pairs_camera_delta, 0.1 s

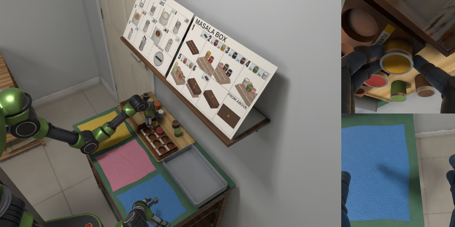R -60 446 1246, 48 34 81, 55 61 -58, 126, tips 0 -75 146, 12 74 147, -12 74 147. L -99 62 1715, 26 74 62, 41 -66 63, 34, tips 0 25 145, 12 -26 147, -12 -26 147. Base. Camera 1343, 0 -69 -72

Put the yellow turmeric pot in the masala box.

R: position x=+0 y=+0 z=+0 | L: position x=+0 y=+4 z=+4 grip=-15 thumb thumb_x=+0 thumb_y=-12 thumb_z=-3 index index_x=+0 index_y=+10 index_z=-2 middle middle_x=+0 middle_y=+10 middle_z=-3
